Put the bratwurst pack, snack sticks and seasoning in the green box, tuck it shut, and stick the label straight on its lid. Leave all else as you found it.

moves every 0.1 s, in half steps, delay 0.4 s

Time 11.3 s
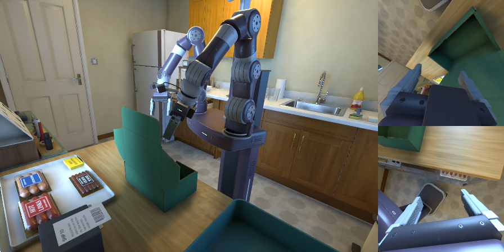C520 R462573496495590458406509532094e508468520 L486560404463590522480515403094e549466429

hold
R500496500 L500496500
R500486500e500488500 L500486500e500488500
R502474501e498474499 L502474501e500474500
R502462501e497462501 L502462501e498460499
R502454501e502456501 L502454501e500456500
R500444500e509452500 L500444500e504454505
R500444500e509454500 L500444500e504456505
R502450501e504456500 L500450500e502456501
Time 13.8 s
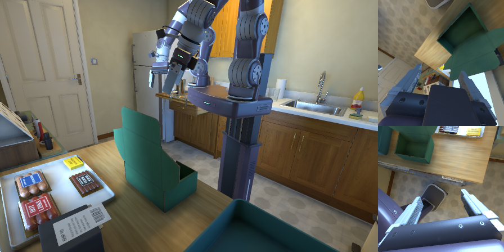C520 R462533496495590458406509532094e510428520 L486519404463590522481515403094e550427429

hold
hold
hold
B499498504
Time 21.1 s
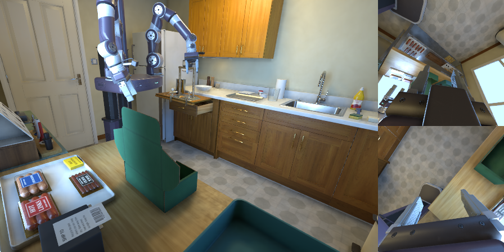C520 R434543472537592514513510401094e403430493 L507518570507591458599488491056e449423603

R430548423496524507500 L505510503509572466500
R429548424495524504500 L505510503508572463500
R429546424495524504500 L504510505508574463500
R426546425495524504500 L504508505509574466500
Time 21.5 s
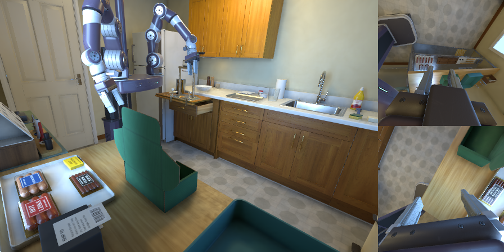C520 R418555453535594506494508401094e397438479 L508521570508591459569465437038e450424603

R426546425496524503500 L504510505509574466500
R426546425495524502500 L505510503509574466500
R425546427495524502500 L505510503510574467500
R425546427495526502500 L506510505510574467500
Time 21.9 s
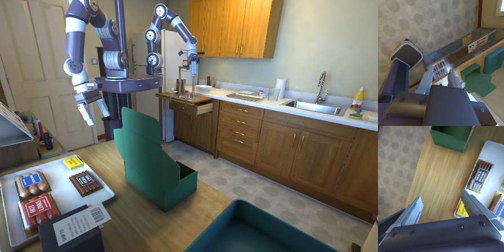C520 R404565437533595499477507403094e389448467 L509523570510591459518458411038e452425602

R425546427495526502500 L504510505510574467500
R425544427495524502500 L506510505509574466500
R425544427495524502500 L507510504510574467500
R425544427495524502500 L506510505510574467500e508502497
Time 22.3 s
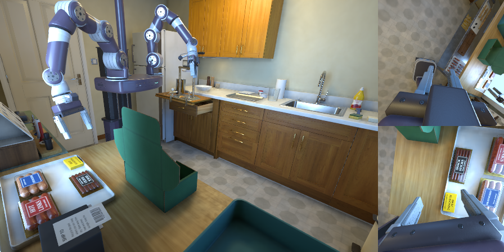C520 R390573423531595493463505407094e379460458 L510525570510591460467465412038e453426602

R427544428495524502500 L505510503510574467500e508500497
R432542432495524502500 L507510504509574466500e508500497
R446534449495520502500 L507510504509572466500e505504498
R462522464495514502500 L506508505510570467500
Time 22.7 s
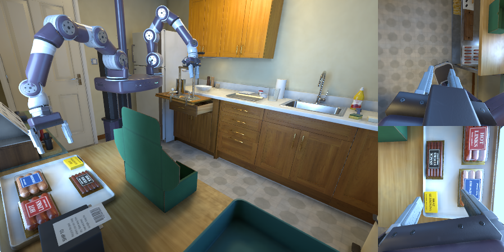C520 R373584406529594485446503416094e370474452 L511527571510592461416487447038e455428602

R481510481 L504508505509562471500
R492500494 L504508505508552477500
L503506504506536485500
L504502502503524490500
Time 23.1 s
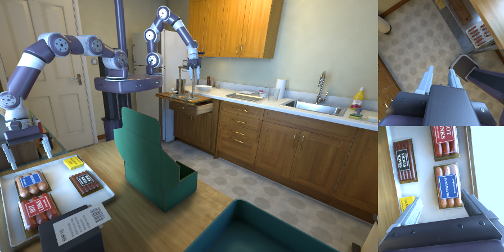C520 R360593392526594479434502425094e364489449 L512529571512592462401512497038e457428602

L502500501501512494500
hold
hold
L501500503500500500500
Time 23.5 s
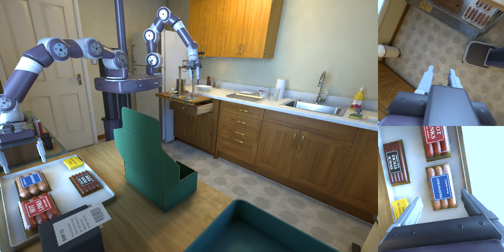C520 R357594390525594476431500427094e363492449 L513531571513592462410527535038e457429602

hold
hold
hold
hold
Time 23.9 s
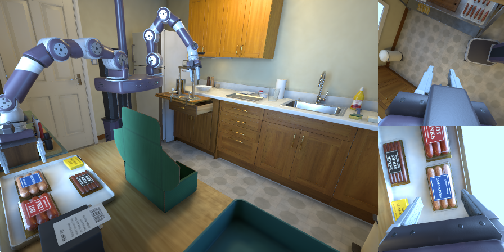C520 R357594390525594476431500427094e363492449 L513531571513592462413529540038e457430602

R501496503 L502498505
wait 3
R508518493
R516538486502498501500
R519550485
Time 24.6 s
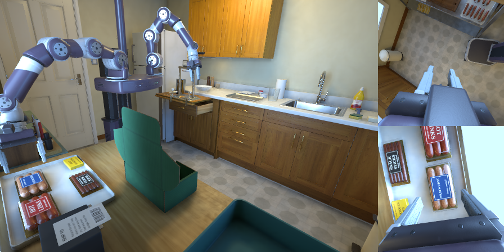C520 R357594390525594476431500427094e363492449 L513531572513592462413529540038e457430602

R515550485
R513548489
R511538492
R508522497
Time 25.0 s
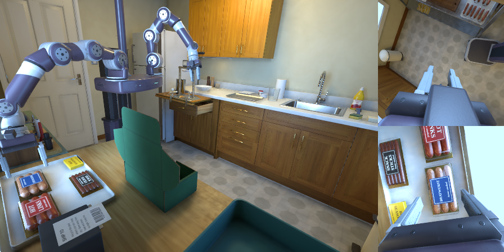C520 R359599388525594478432501427094e364497448 L513531572513592462413529540038e457430602

hold
hold
R499498502
hold
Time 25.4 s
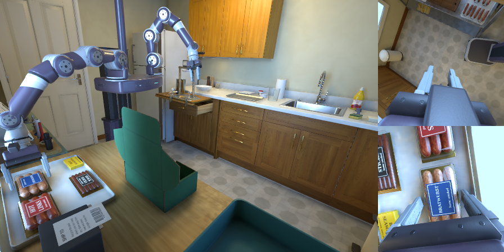C520 R362609385525594478432501427094e366508447 L513531571513592462413529540038e457430602

R499498502499500502460
R501496503499500502460
R501496503500500500460
R501498503500500500490 L501500503
R499496502500500500490
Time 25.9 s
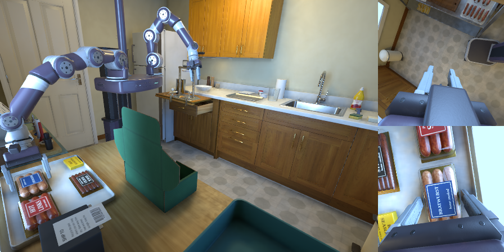C520 R362609385525594477432500427094e366509447 L514531572513592462413529540038e457430602

R501496503500500500490
hold
hold
hold
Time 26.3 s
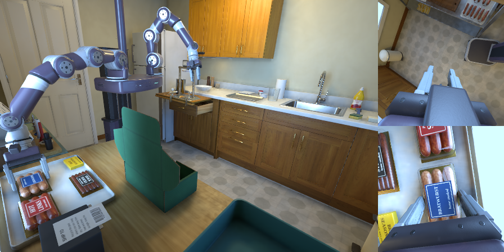C520 R362609385525594477432500427085e366509446 L513531571513592462413529540038e457430602

hold
hold
hold
R499496502
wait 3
R501470503
R501442503
R503420504
R509414514
R526416532506500501500
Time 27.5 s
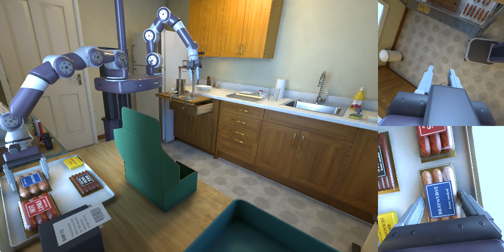C520 R362609385525594478432500427085e366509447 L513531571513592462413529540038e457430602

R544430555510500503500
R557450573513498505500
R565464584514498503500
R572472587516498504500
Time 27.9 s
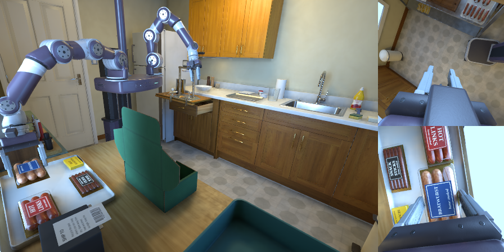C520 R362596386524594477432500427085e367494447 L513531571513592462413529540038e457430602

R573474586516500504500
R575474585514500503500
R577476581514500503500
R581476579512498502500
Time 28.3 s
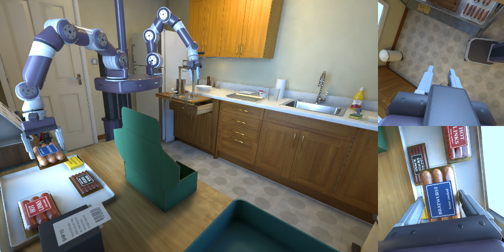C520 R374584401521597485432503427085e373476450 L514531571513592462413529540038e457430602

R584478573512498504500
R588478569510500503500
R590478565508500502500
R592480562509500500500
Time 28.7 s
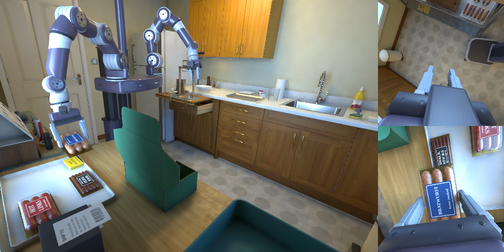C520 R390580418518598494431508428085e383464454 L514531571513592462413529540038e457430602

R593480560
R596482555506500501500
R600484546
R604488525
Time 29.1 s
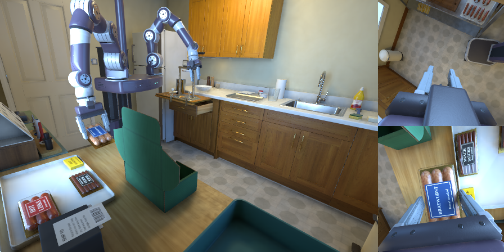C520 R408576431515599499431510428085e396456458 L514531571513592462413529540038e457430602

R606492504499498497500
R602500477494498495500
R597506454489500494500
R586510435488500493500
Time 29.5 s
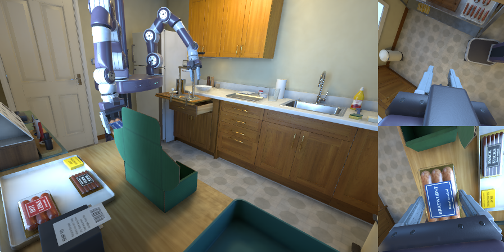C520 R428573441514599503431512429085e410452462 L514531571513592462413529540038e457430602

R578512424486500493500
R574512419486500493500
R575512417485500494500
R575512417483500493500
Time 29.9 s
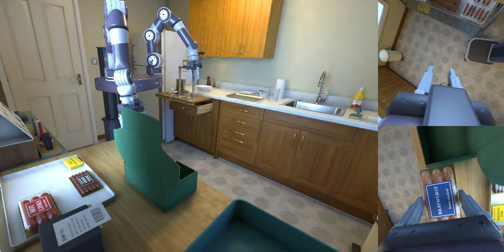C520 R449574434516599498432510428085e423455463 L514531572513592462413529540038e457430602

R574514419483500493500
R570512422483500493500
R566510426485500494500
R552506444487502495500
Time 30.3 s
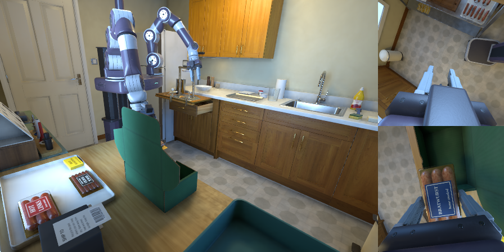C520 R464578418520597490432506427085e431464458 L514531571513592462413529540038e457430602

R535504464491502495500
R519500481
R506498492
R501496498
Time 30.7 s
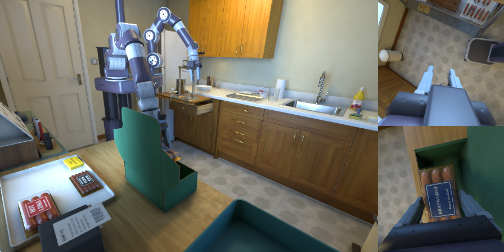C520 R479581402523595481432501426085e437476455 L514531571513592462413529540038e457430602

R500496500498500499500
hold
hold
R488512501498498499500
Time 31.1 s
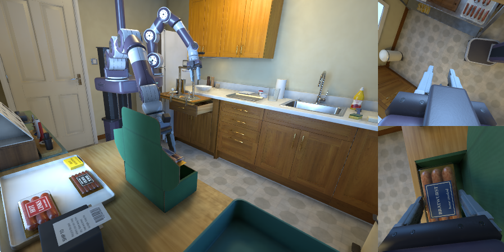C520 R482582398525594478432501427085e439482454 L514531571513592462413529540038e457430602

R479530498
R481552497
R491562500
R498570504
R500568504
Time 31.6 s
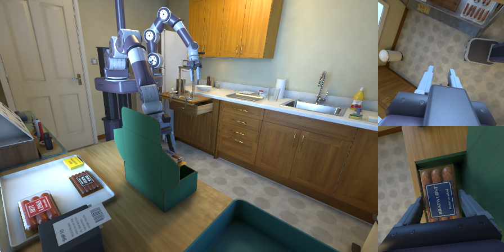C520 R482582397525594477432500427085e439482453 L514531571513592462413529540038e457430602

R498558504
R498546504
R498536504498500499500
R498528504
